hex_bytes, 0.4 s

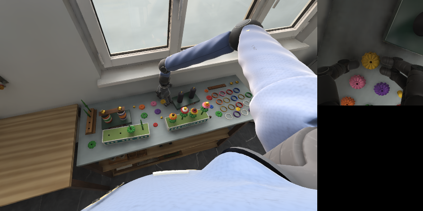R 36 897 667, -1 100 0, 64 0 -77, 51, tips 0 -38 161, 15 36 162, -15 36 163. Base. Head -15 55. Camera 1652, 0 82 57, 100 0 0

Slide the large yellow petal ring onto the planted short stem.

808804869800800800A93800800800800800800800800800800800800800800
